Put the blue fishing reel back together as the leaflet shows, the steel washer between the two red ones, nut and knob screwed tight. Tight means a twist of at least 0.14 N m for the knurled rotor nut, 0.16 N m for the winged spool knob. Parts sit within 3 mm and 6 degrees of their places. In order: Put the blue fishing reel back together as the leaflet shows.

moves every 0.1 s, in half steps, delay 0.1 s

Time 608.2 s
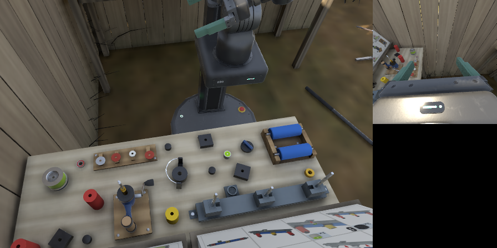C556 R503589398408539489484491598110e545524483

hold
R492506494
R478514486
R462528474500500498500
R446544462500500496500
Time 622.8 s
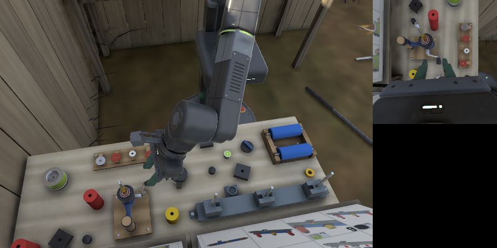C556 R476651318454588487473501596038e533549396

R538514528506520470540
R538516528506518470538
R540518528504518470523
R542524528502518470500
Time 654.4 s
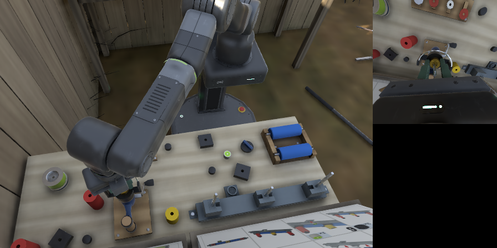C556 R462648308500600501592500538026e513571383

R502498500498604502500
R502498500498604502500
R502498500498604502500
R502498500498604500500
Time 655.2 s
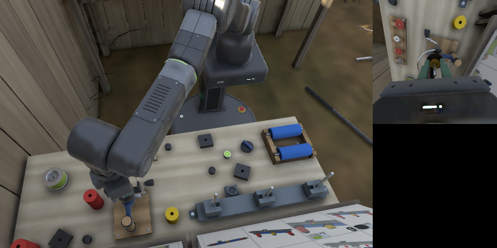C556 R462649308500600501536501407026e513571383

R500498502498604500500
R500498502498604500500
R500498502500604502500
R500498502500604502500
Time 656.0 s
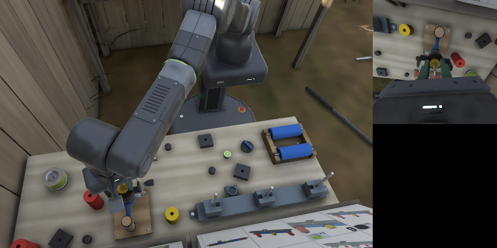C556 R462649308500600501409500458026e513571383

R502498502500558502500
R502498504500532502500
hold
hold
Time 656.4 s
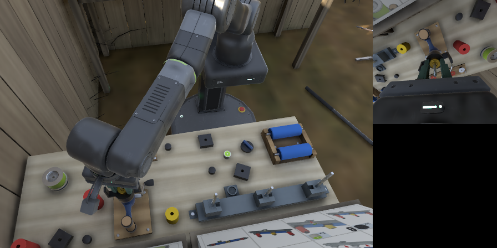C556 R462649308500600500401500513026e513571383

R502498504500498500510
R502498504500498500509
hold
hold
hold
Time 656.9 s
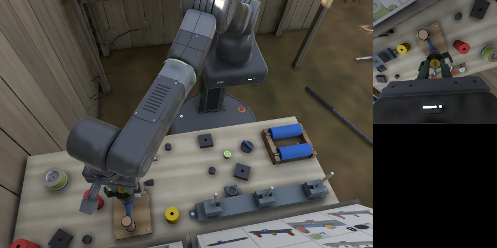C556 R462649308500600500401500513035e513571383

hold
R502498500500496500500
R502498502500472500500
R502498502500442500500
R502498502500418500500
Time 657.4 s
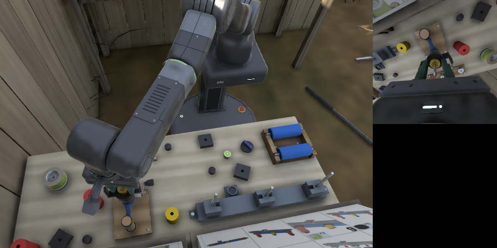C556 R462649308500600501400500504035e513571383

R502498502500404500500
R500498502500398500500
R500498504500396500500
R502498504500398500500
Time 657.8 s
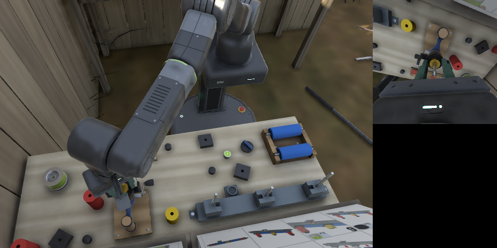C556 R462649307500600500421500438035e513571383

R502496502500398500500
R502496502500396500500
R502498502500396500500
R502498502500396500500
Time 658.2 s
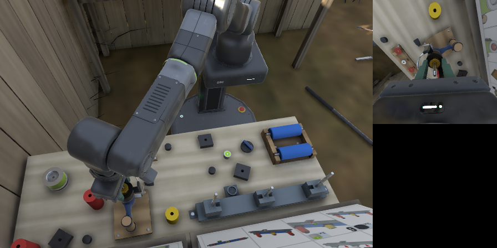C556 R462649308499600500479500402035e513570383

R502498502502396500500
R502498502502396500500
R502498502500398500500
R502498504500398500500
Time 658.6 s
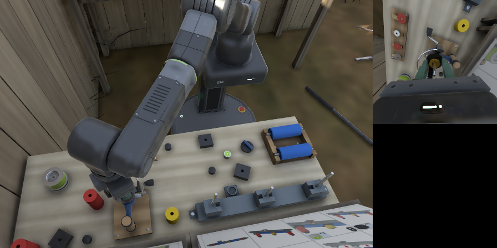C556 R462649308499600501564501423035e513571383

R500498504500396500500
R500498502500396500500
R502498502500396500500
R502498502502396500500
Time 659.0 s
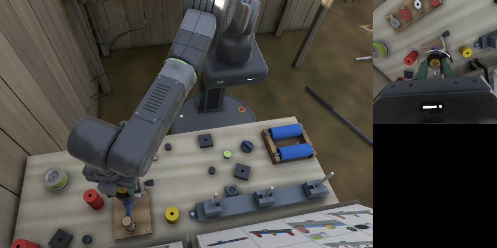C556 R461649308499600500600501492035e513570383

R502496502502396500500
R502498502500398500500
R502498502500398500500
R502498502500396500500
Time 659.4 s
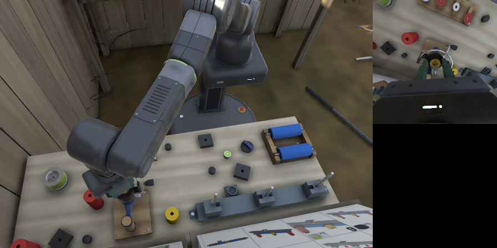C556 R462649308500600500575500566035e513571383

R502498502500396500500
R502496504500396500500
R502496502500400500500
R502498502500420500500
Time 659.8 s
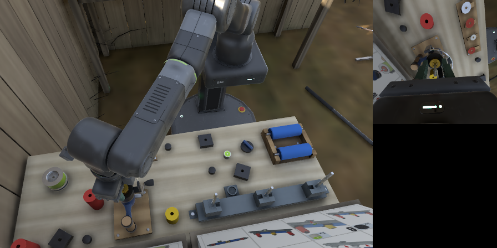C556 R462649308499600500505500600035e513571383

R502500502500442500500
R502498502500468500500
hold
hold
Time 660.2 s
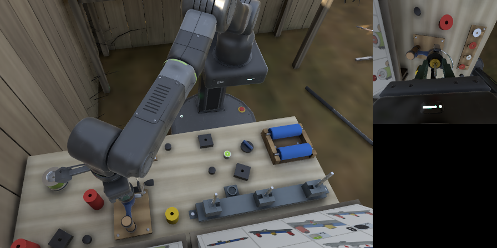C556 R462649308499600500461499592035e513571383

R502498502500502500480
hold
hold
hold
hold
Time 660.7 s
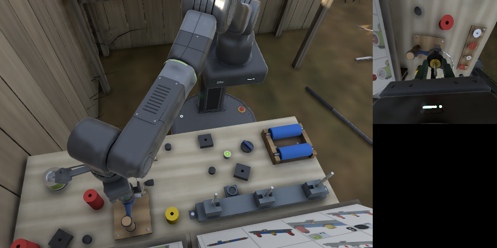C556 R462649308500600501460499592027e513571383

hold
R502496502498504500500
R502496502498528500500
R502498502500556500500
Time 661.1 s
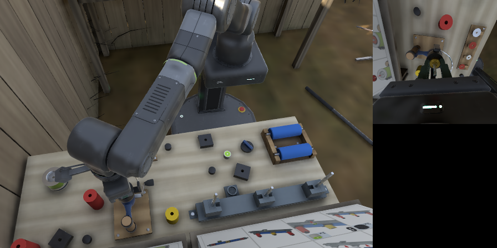C556 R462649308500600500464499593026e513571383

R502498502500580500500
R502498502498596502500
R502498502498602502500
R502498502498604500500
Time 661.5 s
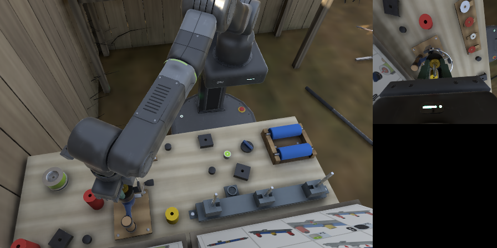C556 R462649308499600500527500596026e513571383

R502498502498604500500
R502498502498604500500
R502498502500604500500
R502498502500604502500
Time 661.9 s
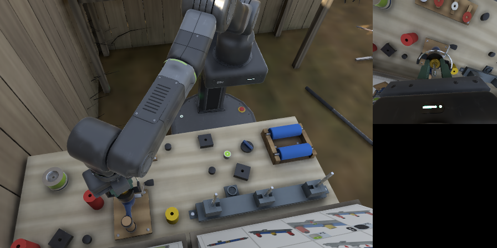C556 R462649308500600500583500556026e513571383

R502498502498604502500
R502498502498604500500
R502498502500604500500
R502498502500604500500
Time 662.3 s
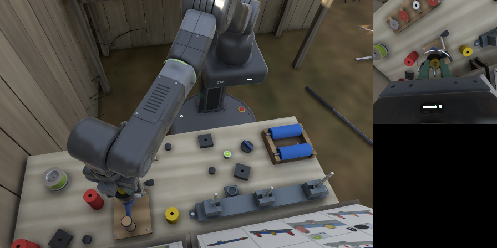C556 R462649308500600500595500469026e513571383

R502498502498602502500
R502498502498602502500
R502498502500604500500
R502498502500604500500
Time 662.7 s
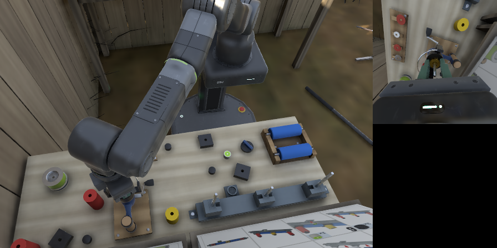C556 R462649308499600500545501411026e513570383

R502498502498604500500
R502498502498604500500
R502498502500604502500
R502498502500604502500
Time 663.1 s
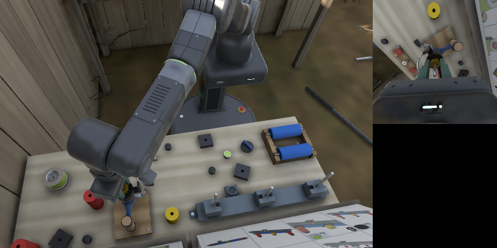C556 R462649308500600500476500403026e513571383

R502498502498604500500
R502496502498604500500
R502496502498602502500
R502498502498600502500
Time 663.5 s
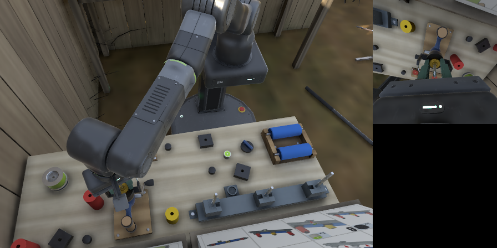C556 R462649308500600501409500458026e513571383

R502498502500582502500
R502496502500558502500
R502496502500530500500
hold
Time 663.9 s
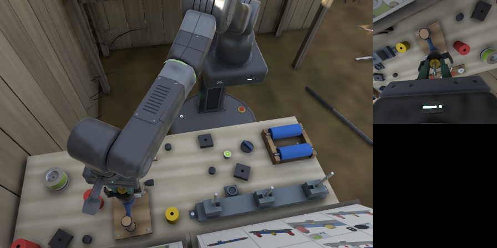C556 R462649308500600501401500512026e513571383

R502496502498502502500
hold
R502496502500500500500
hold
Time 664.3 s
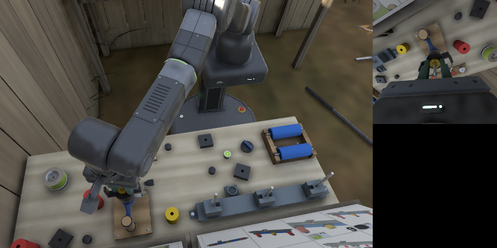C556 R462649308499600500401499514026e513570383

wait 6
R502496502500500500510
R502496502500500500509
hold
hold
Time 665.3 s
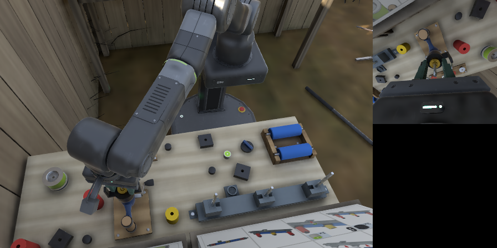C556 R462649308500600500401500514036e513571383

R502498502500484500500
R500498502500456500500
R502498502500430500500
R502498504500410500500
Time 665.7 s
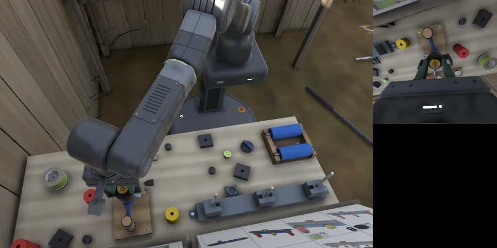C556 R462649307500600500400500498035e513571383

R502498504500400500500
R500498502500398500500
R502498502500396500500
R502498502500396500500
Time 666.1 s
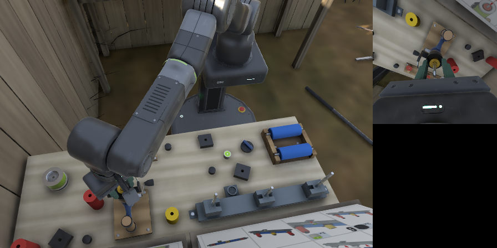C556 R462649308499600500435500424035e513571383

R502496502500396500500
R502498502502396500500
R502498502502398500500
R502498502500398500500
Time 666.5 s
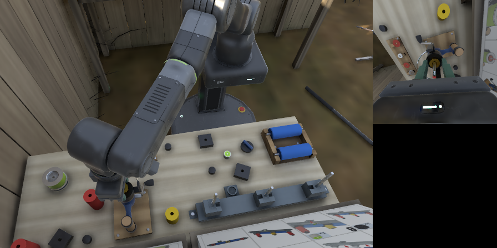C556 R462649308499600501509501400035e513571383

R502498504500396500500
R502498504500396500500
R500498502500396500500
R500496502502396500500
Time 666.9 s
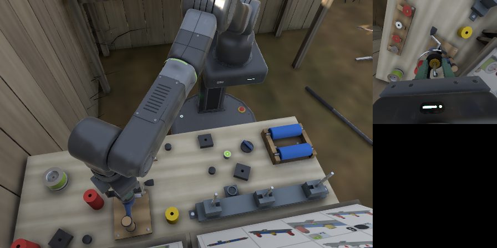C556 R462649308499600500578501437035e513570383

R502498502502398500500
R504498502500398500500
R502498502500396500500
R502496502500396500500
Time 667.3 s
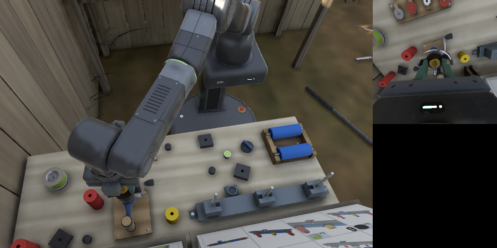C556 R462649308499600500599501512035e513571383

R502498502500396500500
R502498504500396500500
R500498502502396500500
R500498502500398500500
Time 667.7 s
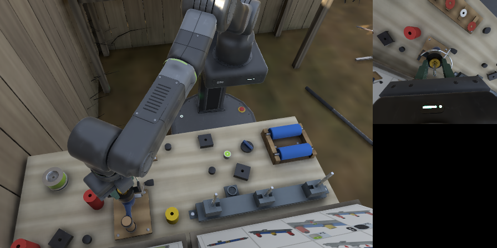C556 R462649308500600500560500580035e513570383

R502498502500398500500
R502496504500396500500
R502498502500408500500
R502498502500430500500
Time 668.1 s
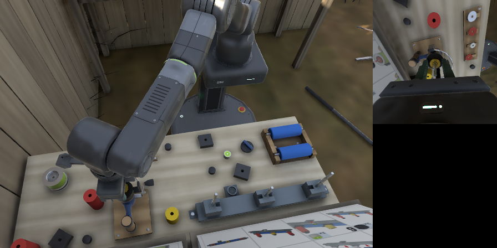C556 R462649308500600500486500599035e513571383

R502498502500456500500
R502498502500482500500
R502498502500496500500
hold
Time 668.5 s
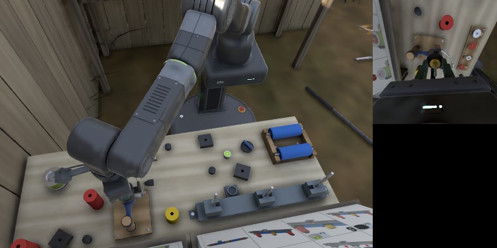C556 R462649308500600500460499592035e513571383

R502496504500500500480
hold
R502498502
hold
hold
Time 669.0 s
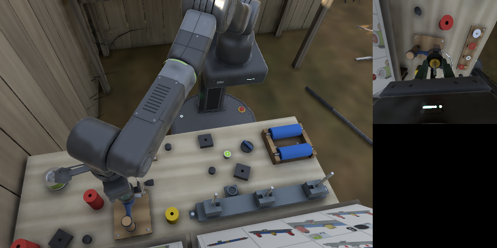C556 R462649308500600501459499591027e513571383

hold
R502498502500516500500
R502498502500544500500
R502498502498570502500
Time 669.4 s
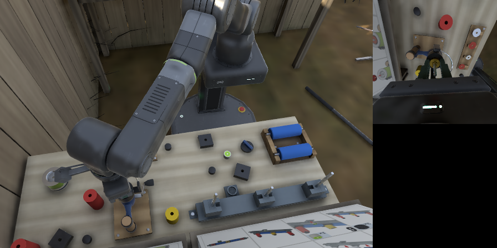C556 R462649308500600501464499593026e513571383

R502498502498590502500
R502498502500600500500
R502498502498602500500
R502498502498604500500
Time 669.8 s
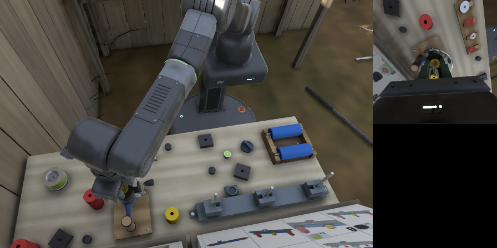C556 R462649308499600501528499596026e513571383

R502498500500604500500
R502498500498604500500
R502498500498604502500
R502498500498604502500
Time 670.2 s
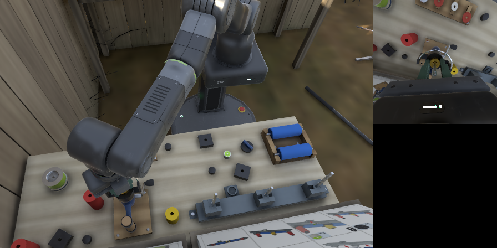C556 R462649308500600501588500547026e513571383

R502498500498604500500
R502498500498604500500
R502498500498602502500
R502498500498602502500
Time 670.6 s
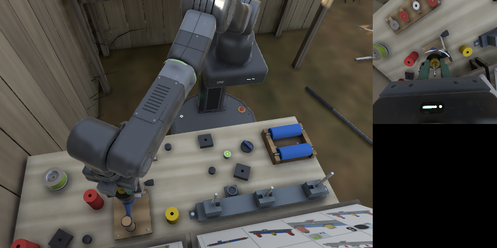C556 R462649308500600501595500469026e513571383

R502498500498604500500
R502498500500604500500
R500498500500604502500
R500498502498604502500
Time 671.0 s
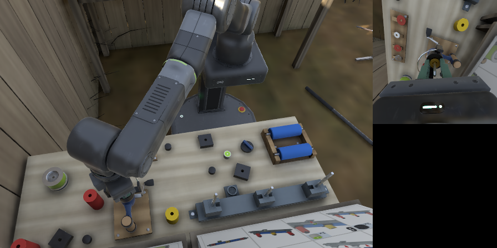C556 R462649308500600501544501410026e513571382

R500498502498604502500
R502498502498604500500
R502498502498604502500
R502498502498602502500
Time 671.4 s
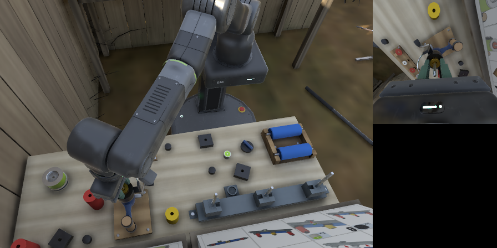C556 R462649308500600501466501406026e513571383

R502498502498602502500
R502498502498604500500
R502498502498604500500
R502498502500592502500
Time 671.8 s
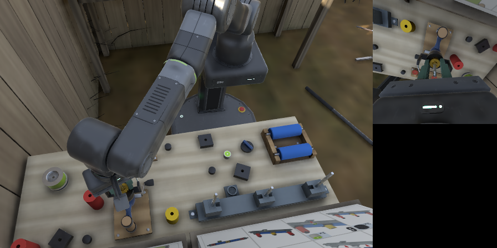C556 R462649308500600501409500458026e513571383

R502498502500572502500
R502498502500546500500
R502498502500520500500
hold
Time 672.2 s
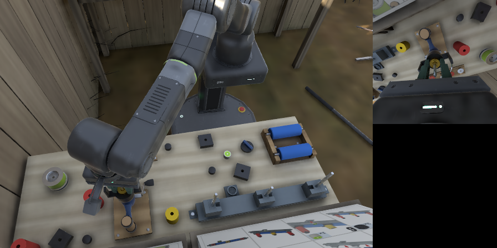C556 R462649308500600501401500510026e513571383

hold
hold
hold
hold
hold
R502498502500502500510
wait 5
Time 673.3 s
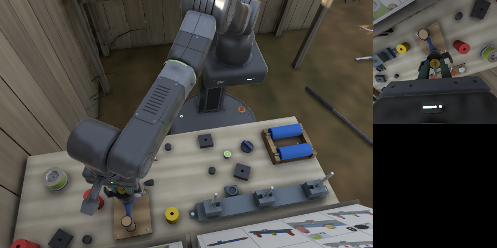C556 R462649308500600501401500513025e513571382

hold
hold
R500488504
R500470504
R502460506498500500500
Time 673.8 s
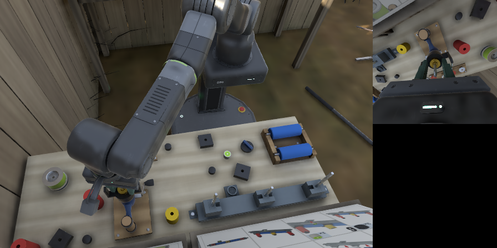C556 R462648308500600501401500513035e513571383

R502458512
R498468530494500502500
R496482554486498502500
R496494574476498502500
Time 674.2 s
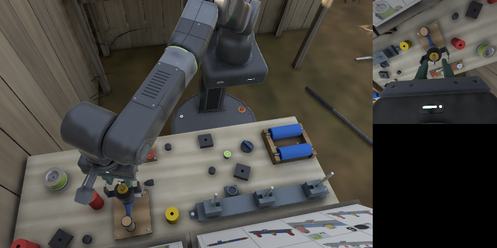C556 R461641310499600498401499513035e514565387

R494504584468498504500
R494516582464498504500
R494526572464496504500
R494534564466496504500
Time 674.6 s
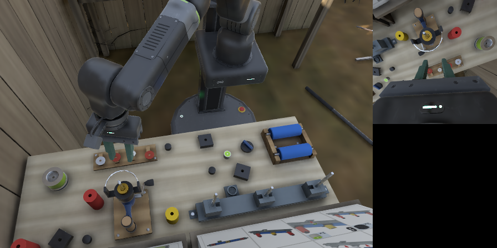C556 R460642327497597476401500512035e516546406

R496542558466498504500
R498554550464498504500
R498566544464496502500
R496570534468498502500
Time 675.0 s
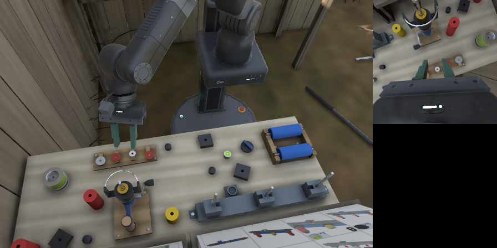C556 R458650339496588454400500509035e514541417

R498566520476498502500
R502554510484498502500
R502538504490498502500
R502524502
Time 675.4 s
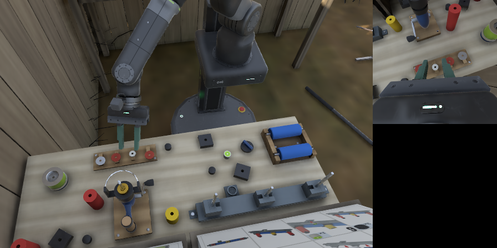C556 R458667345495576435400500508035e504545417

R502514502
R502508502
hold
hold
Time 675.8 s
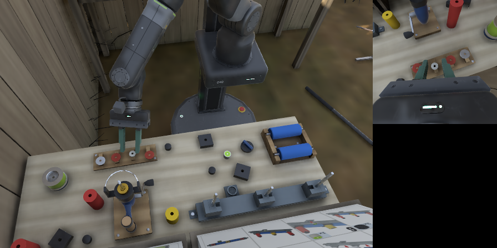C556 R457671345495575434400500507035e501547415

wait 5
R502500500
hold
hold
hold
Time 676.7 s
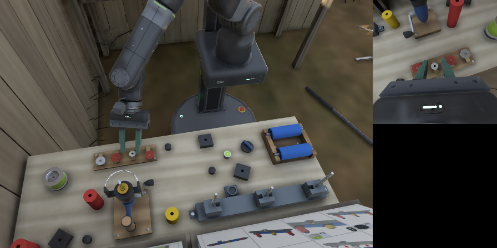C556 R458671345495575434400500507035e501548415

R504510502
R506520500
R504520500
R502512500
hold
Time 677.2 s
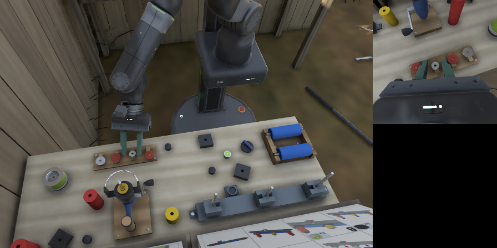C556 R458674345495575434400500507035e500550414

R502500502
R502498502498500500476
hold
R500498502500500500500
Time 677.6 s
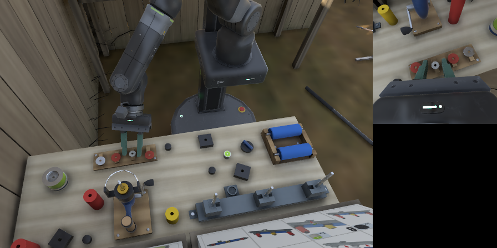C556 R458675345495574433400500507035e499550413

hold
hold
hold
hold
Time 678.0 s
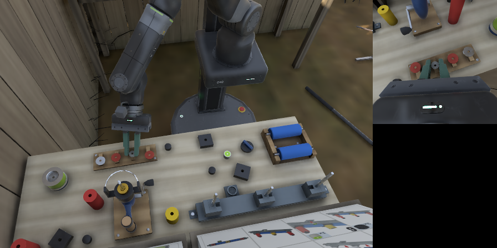C556 R458675345495574433400500507019e499550413

hold
R502484502
R502464500
R504440496
R504424488
R504414476
